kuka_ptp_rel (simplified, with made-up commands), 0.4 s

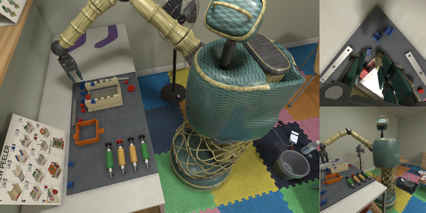R joints 135 27 10 84 -31 -56 69, 833 -413 150, -1 2 -100, -88 -47 0, 35. Torso joints 553. Base. Camera 434 568 1012, -9 -58 -81, -98 20 -4

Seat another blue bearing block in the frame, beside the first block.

PTP_REL {A1 -5.89, A2 -1.73, A3 -4.06, A4 -3.92, A5 5.08, A6 4.52, A7 15.58}
SET_torso({t1 0.9})
